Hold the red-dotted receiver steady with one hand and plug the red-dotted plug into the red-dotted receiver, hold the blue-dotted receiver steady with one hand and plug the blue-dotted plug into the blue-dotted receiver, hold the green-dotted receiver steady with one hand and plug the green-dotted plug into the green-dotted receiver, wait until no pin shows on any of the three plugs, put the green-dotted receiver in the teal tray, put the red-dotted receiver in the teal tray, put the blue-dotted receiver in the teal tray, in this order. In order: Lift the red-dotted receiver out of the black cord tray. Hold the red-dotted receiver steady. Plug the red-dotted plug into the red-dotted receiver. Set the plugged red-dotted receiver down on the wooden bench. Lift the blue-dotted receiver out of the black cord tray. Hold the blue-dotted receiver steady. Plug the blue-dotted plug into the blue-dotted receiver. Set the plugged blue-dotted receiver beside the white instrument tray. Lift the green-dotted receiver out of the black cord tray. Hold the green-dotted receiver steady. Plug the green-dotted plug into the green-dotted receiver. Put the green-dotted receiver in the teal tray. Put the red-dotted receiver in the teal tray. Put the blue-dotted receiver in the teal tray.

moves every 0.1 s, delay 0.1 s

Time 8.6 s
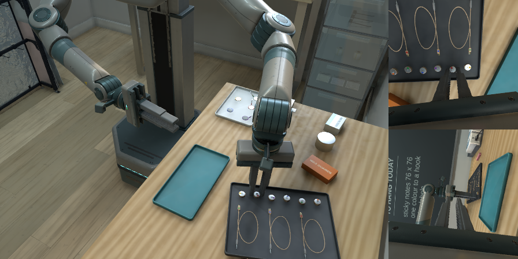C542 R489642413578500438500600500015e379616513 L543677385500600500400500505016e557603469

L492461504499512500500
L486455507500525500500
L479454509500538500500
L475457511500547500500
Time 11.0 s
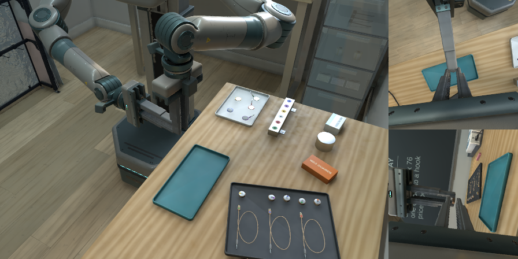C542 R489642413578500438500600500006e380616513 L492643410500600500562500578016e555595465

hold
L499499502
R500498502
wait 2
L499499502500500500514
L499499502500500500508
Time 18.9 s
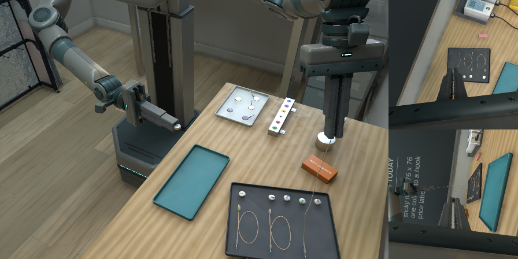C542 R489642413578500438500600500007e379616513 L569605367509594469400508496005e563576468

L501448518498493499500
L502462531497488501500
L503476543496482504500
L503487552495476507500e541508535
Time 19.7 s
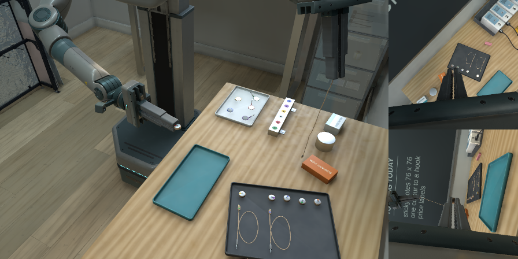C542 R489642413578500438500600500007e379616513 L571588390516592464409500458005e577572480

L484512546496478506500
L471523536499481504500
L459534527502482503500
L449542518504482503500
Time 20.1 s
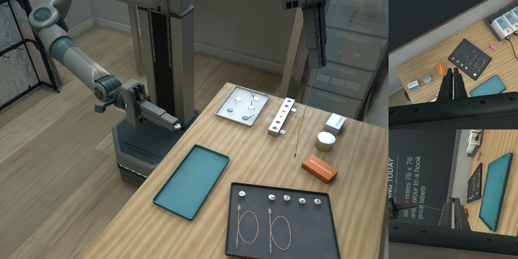C542 R489641413578500438500600500007e379616513 L566592403520591464422493438005e587569494

L443546511505482503500
L440548507505482502500
L439548505505482502500
L439548505505481502500e464528461
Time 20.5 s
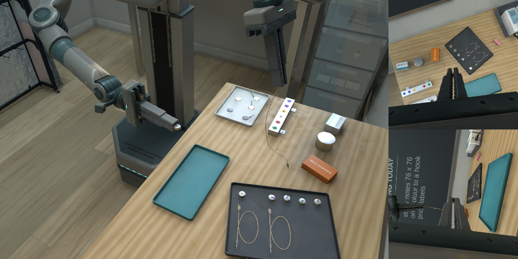C542 R489642413578500438500600500007e379616513 L548607406524593474436495423005e583574487

L439548505505481503500e464523464
L438547505504481503500e465515467
L438547505504482503500e465510469
L439546505503482503500e465508471
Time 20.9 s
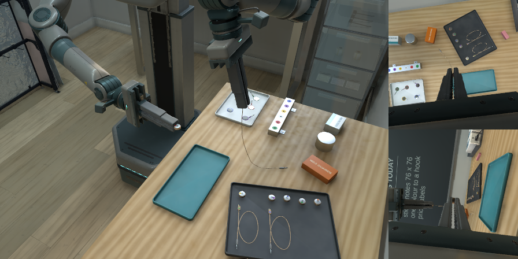C542 R489642413578500438500600500007e379616513 L529622407526595484454498411005e572582476

L441544505503483504500e465509473
L446538505503485503500e465509475
L451532505502488503500e469507479
L457522506e472505482
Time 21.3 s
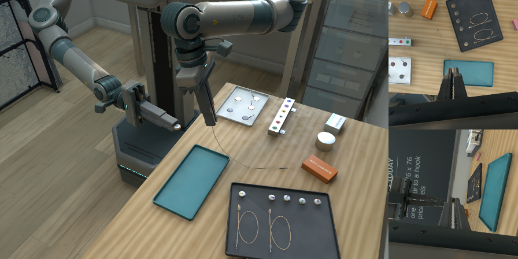C542 R489642413578500438500600500007e379616513 L509638409526596493473501404005e558585465

L464513507
L472506508500499501500
L479502507e487500492
L487500505
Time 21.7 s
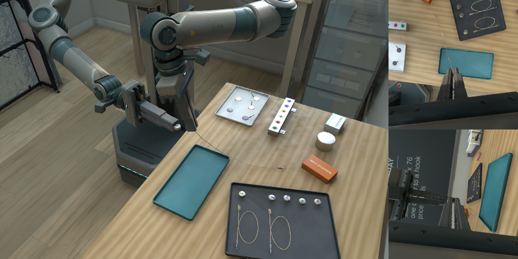C542 R489642413578500438500600500007e379616513 L500641410525597494476500403005e553586462

hold
hold
hold
hold
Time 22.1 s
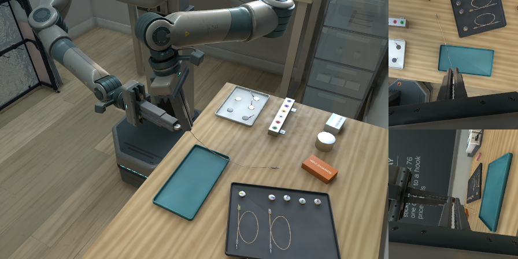C542 R489642413578500438500600500007e379616513 L497641411525597494476501403005e551585461

hold
hold
L500499500
hold
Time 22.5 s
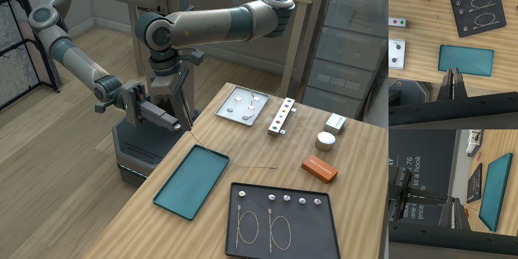C542 R489642413578500438500600500007e379616513 L497641411525597494476501403005e551585461

L500499500
hold
L500498501
hold
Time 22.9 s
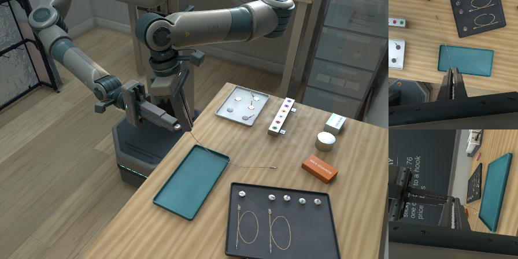C542 R489642413578500438500600500007e379616513 L497642410525597494476501403005e551585461

hold
L499498501
L497498502
L496498502
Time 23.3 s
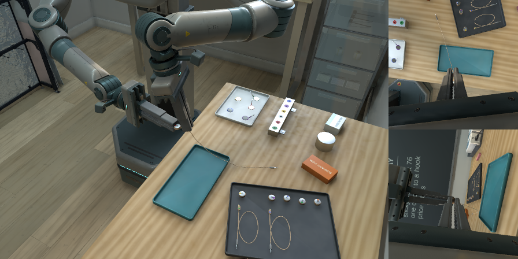C542 R489642413578500438500600500007e379616513 L497641410525597494476501403005e551585461

L495499502
L495499502
L495499503
hold
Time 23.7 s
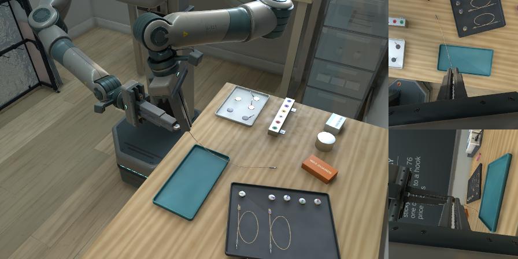C542 R489642413578500438500600500007e379616513 L497641410525597494476500403005e551585461

hold
hold
L500498502
L503498501
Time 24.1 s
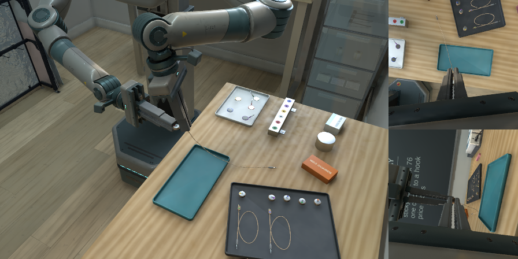C542 R489642413578500438500600500007e379617514 L496641410525597494476500403005e550585460

hold
L503498501
hold
hold
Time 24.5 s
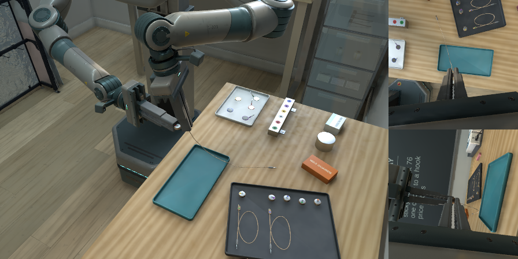C542 R489642413578500438500600500007e379616513 L497641410525597494476501403005e551585461

hold
hold
L501498502
hold
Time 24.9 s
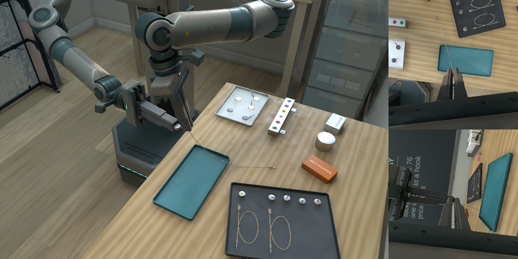C542 R489642413578500438500600500007e379616513 L497641410525597494476501403005e551585461

hold
hold
hold
L498499502
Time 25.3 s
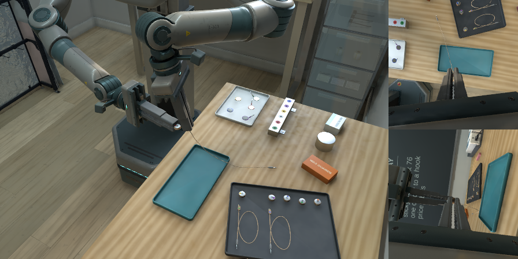C542 R489642413578500438500600500007e379616513 L498641410525597494476501403005e552585461

L497499502
L496499502
L496499502
L496499502
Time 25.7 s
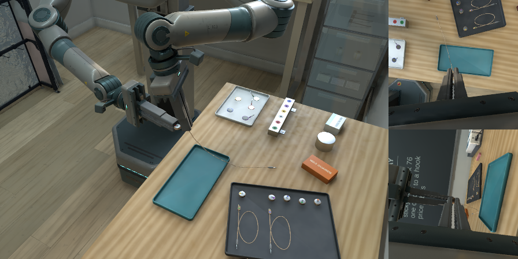C542 R489642413578500438500600500007e379616513 L497641411525597494476501403005e551585461

L495499503
hold
hold
hold
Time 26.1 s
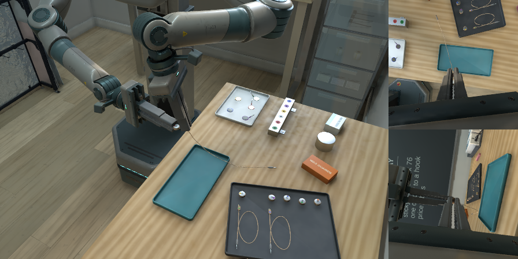C542 R489642413578500438500600500007e379616514 L496641411525597494476500403005e550585461

hold
L500499501
L503499500
L503499499
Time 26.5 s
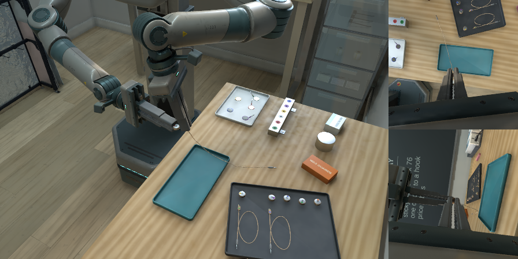C542 R489642413578500438500600500007e379616514 L496641411525597494476500403005e550585461

hold
hold
hold
hold
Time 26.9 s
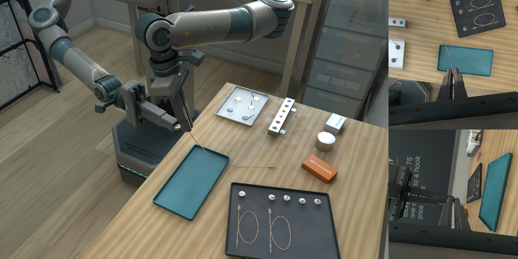C542 R489642413578500438500600500007e379616513 L497641410525597494476501403005e551585461

L499498502
L498498502
L497499502
L496499502
L496499502
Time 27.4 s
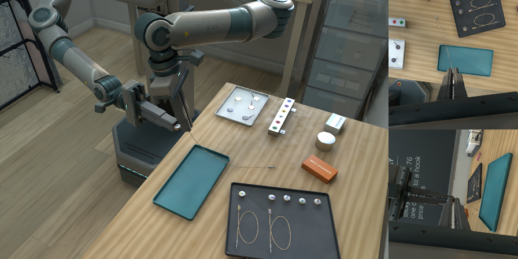C542 R489642413578500438500600500007e379616513 L497641410525597494476501403005e551586461

L496499503
hold
hold
hold
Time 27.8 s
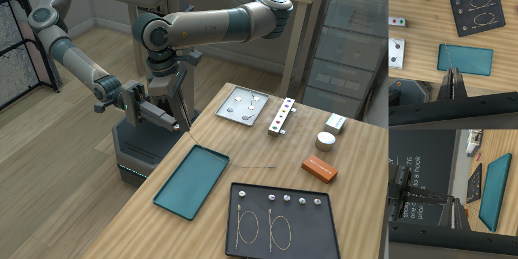C542 R489642413578500438500600500007e379616513 L496641410525597494476500403005e550586460

hold
L497499502
L496498502
L495498503e497497498
L494498503e496494497
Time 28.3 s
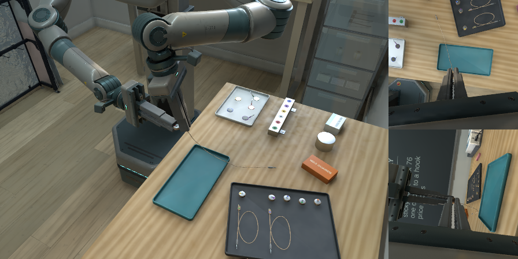C542 R489642413578500438500600500007e379616513 L496642410525597494476500403005e550586460

L494499503e496493497
L494499503e496494497
Le497497498
hold
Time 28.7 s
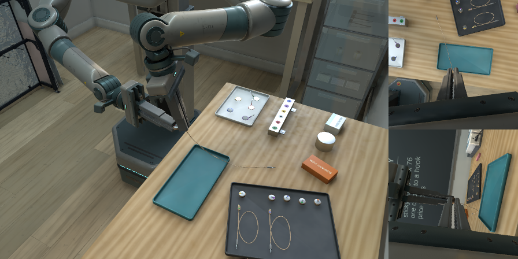C542 R489642413578500438500600500007e379616514 L495641411526596494476500403005e549583460

hold
hold
L499498502
R504498502500500500514 L501498502
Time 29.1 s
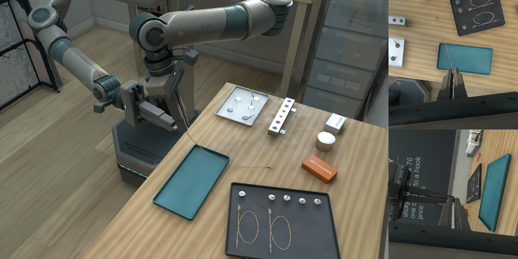C542 R488642413578500438500600500007e379616514 L495642411526596494476500403005e549583460

R503498502500500500509 L502498502
hold
hold
L502499500
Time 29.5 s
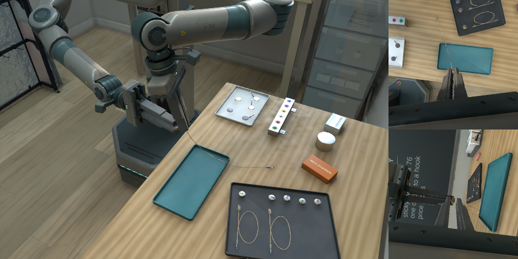C542 R489642413578500438500600500016e379616514 L495641411525597494476501403005e550583460

L509501496
R500498502 L517504494500501500500
L524515503500504500500
L527526516499509500500
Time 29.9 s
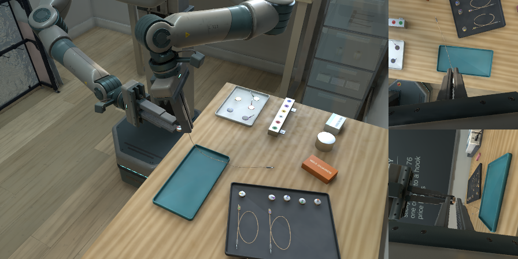C542 R489642413578500438500600500016e379616514 L498642409525597495475501403005e551583461

L528535527499512500500
L527539532499514500500
L526541535500514500500
L524542536500513500500
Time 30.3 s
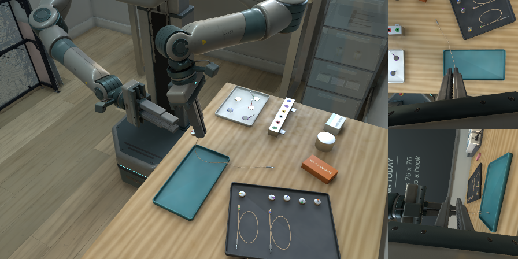C542 R490642413578501438500600500016e379616513 L507653416524597490463500407005e562585468

L520542538500510500500
L515540539500507500500
L509536538e514503514
L505532534e509502509
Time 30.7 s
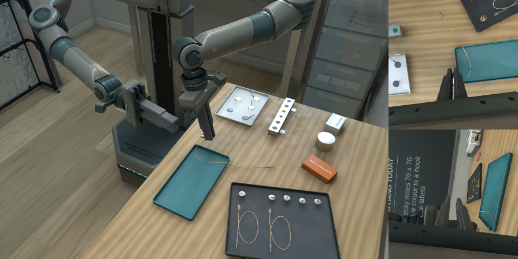C542 R489642413578501438500600500016e379616513 L514669430523596487453500412005e572586477

L502526525
L501520518
L500512510
hold
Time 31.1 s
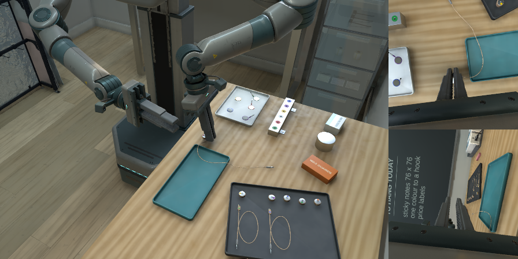C542 R489642413578501438500600500016e379616513 L515676436523597487452500412005e573587478

L500501503
hold
hold
hold
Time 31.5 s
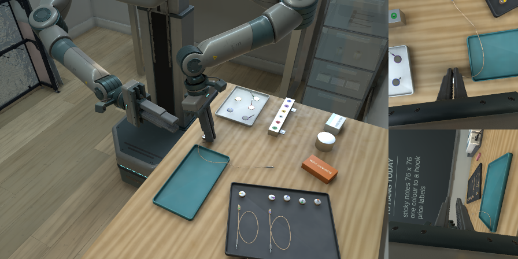C542 R489642413578501438500600500016e380616513 L515677436523597488452500412005e573587479

hold
L500499501500500500514
L500499501500500500509
L499498501500500500506
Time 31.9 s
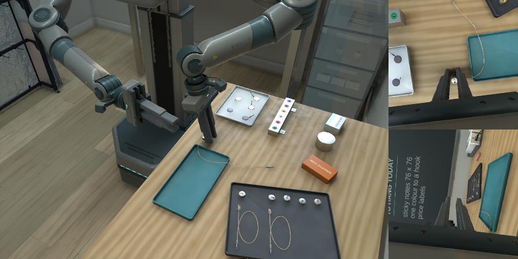C542 R489642413578501438500600500016e379616513 L515677436523597488452500412017e574587479

L501491499500501500500
L503481496500502500500
L509477488501511501500
L516480477502523502500
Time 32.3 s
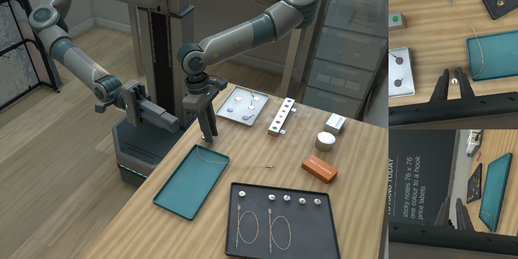C542 R489642413578501438500600500016e379616513 L515674435522597488451500413022e574587479

L523487468502534503500
L528492462503540503500
L530494460503543503500
L530495459504544503500
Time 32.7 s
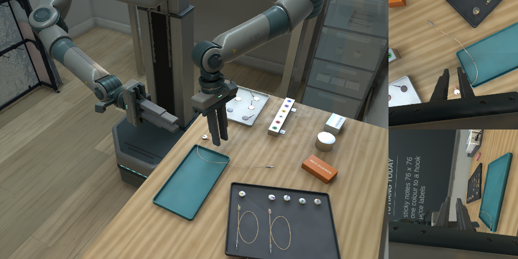C542 R489642413578501438500600500016e379616513 L524670424513598484420501440022e580581485

R503499507500499500500 L530495460504544502500
R508499513 L530495460504545502500
R516499523499497500500 L531495460504545501500
R523499533499496499500 L531495461504545501500
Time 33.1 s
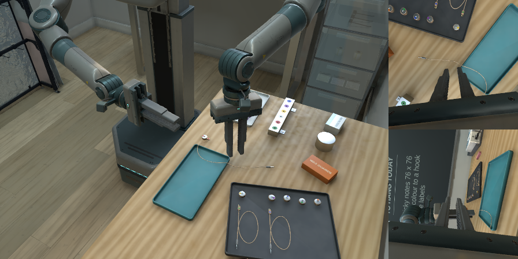C542 R491642415579501438500600501016e379617514 L532669412504599485402500478022e581580486

R529499541499495500500 L531495461504545500500
R534499547500494500500 L531495461504545499500
R536498550500494500500 L532496462504545498500e476509474
R538498552500493499500 L532496462504545497500e470510470
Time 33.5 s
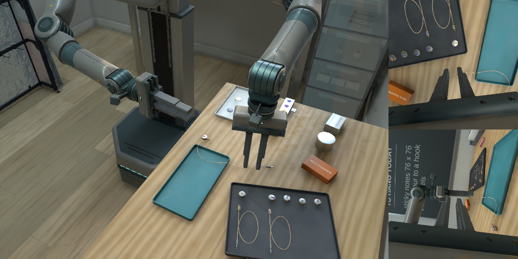C542 R500642427582501443499600500016e380626518 L542668399497600491404500527022e579581483

R536499550500494499500 L532498463504544497500e465511468
R534498547499494499500 L532500464504543496500e458512464
R530499541499495500500 L529504467503539496500
R525498536499495500500 L525507471502535496500
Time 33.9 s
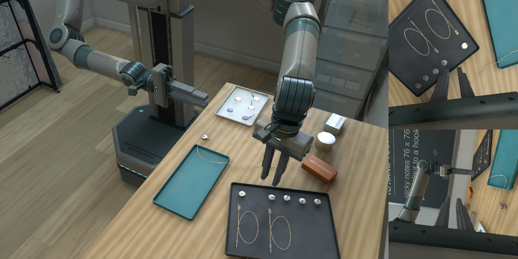C542 R512642442585500448500600500016e384638526 L553668387496600498427499568022e569584474

R520498529500496500500 L520509478501529496500
R516498524 L515509484501523496500
R512498517500498500500 L510506491500515497500
R507498511
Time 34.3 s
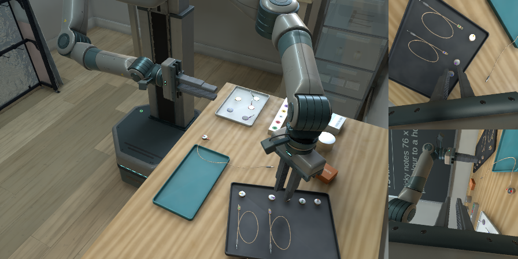C542 R518642450587500451500600500016e389644531 L559671379498600500451499587022e556588464

hold
hold
L499499502500501499500
L499499502
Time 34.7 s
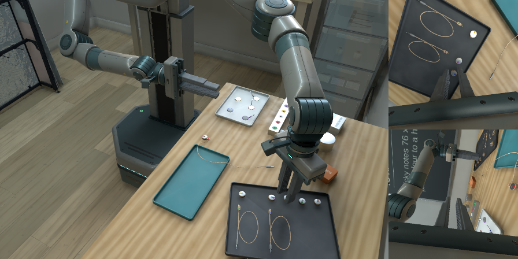C542 R519642452588500452500600500016e390646533 L560672378500600500455500589022e553589463

hold
hold
hold
hold
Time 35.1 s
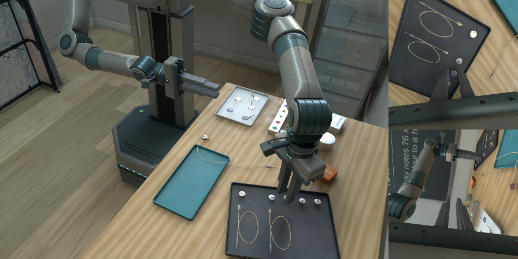C542 R519642452588500452500600500016e390646532 L560672378500600500456500590022e552589462

hold
hold
hold
L500502503499497500500
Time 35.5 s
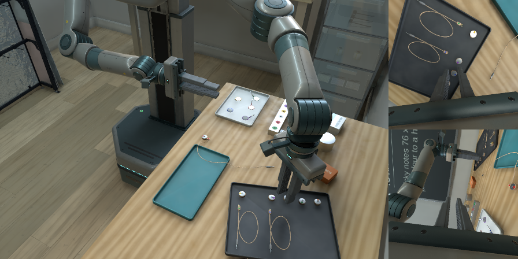C542 R519642452588500452500600500016e390646532 L560672378500600500456500590022e552589462

L500506503499495500500
L500510503
L499511502
L498508502500499500500
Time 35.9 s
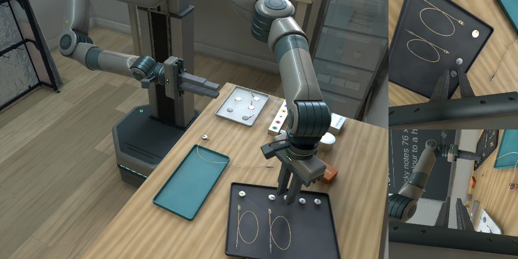C542 R519642452588500452500600500016e390646532 L560675378500600500452500588022e552590463

hold
hold
hold
L500498502500500500478
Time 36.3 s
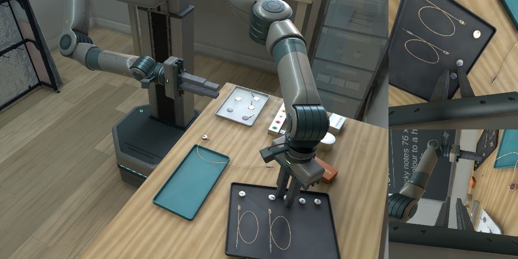C542 R519642452588500452500600500016e390646532 L560677378500600500452500588022e552591462

hold
L499498502
hold
hold
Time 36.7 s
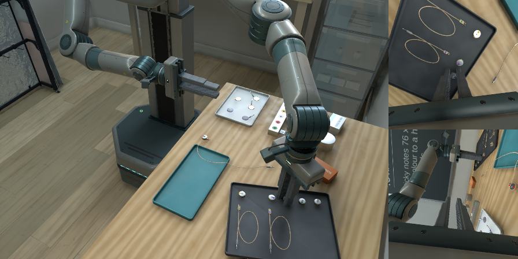C542 R519642452588500452500600500016e390646532 L560677378500600500452500588016e551591462

L500499503
hold
L499500502
hold
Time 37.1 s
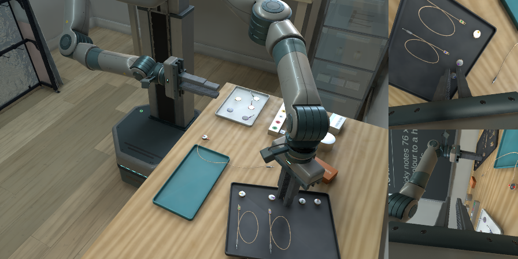C542 R519642452588500452500600500016e390646532 L560677378500600500452500588016e551591462

hold
hold
L499487503
L498475505500498500500
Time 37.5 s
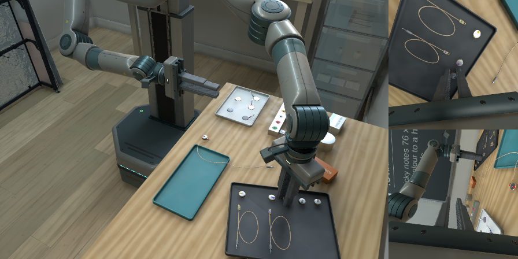C542 R519642452588500452500600500016e390646532 L560677378500600500452500588016e551591462

L496462513499489500500
L492456524500478500500
L488455536500467501500
L486457543500460501500
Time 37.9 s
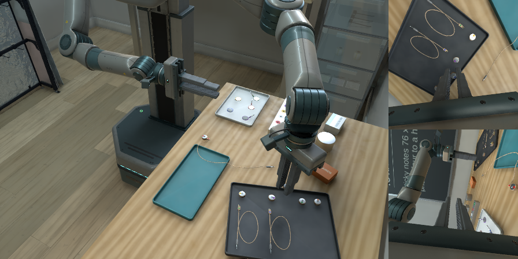C542 R519642452588500452500600500016e390646532 L559666382501600499440501580016e559587466

L484461547500455501500
L483463549501454501500
L481467551501453502500
L479471552501453502500
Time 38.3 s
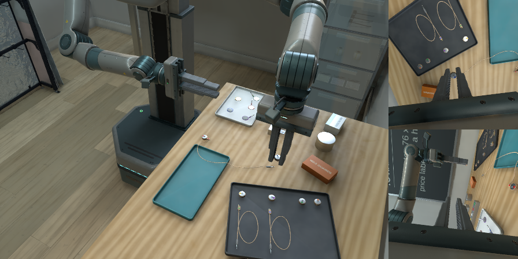C542 R519642452588500452500600500016e390646532 L554654396501600499410501544016e574580478

L477476554501453501500
L475481554501453501500
L473486555501453501500
L472489556501452501500
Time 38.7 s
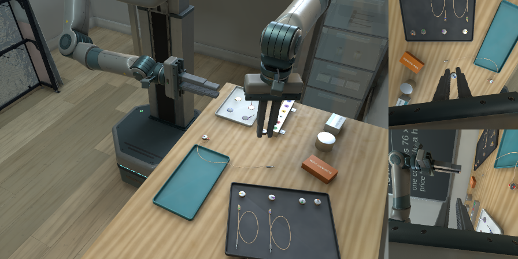C542 R519642452588500452500600500016e390645532 L547647412501600499400501494016e583575488

L472491556501452501500
L472492556501453501500
L472493555501454502500
L472493553501455502500
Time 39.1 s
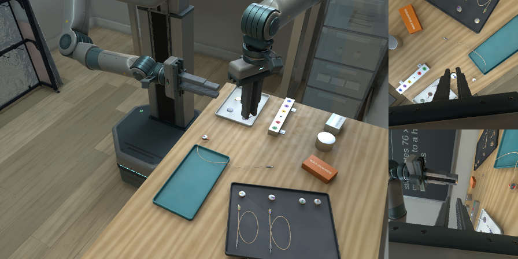C542 R519642452588500452500600500016e390645532 L537644432501600499420500440016e590571498

L473494549501460501500
L474495543501466501500e505499508
L474497534501478501500e501502501
L475498526e498504496
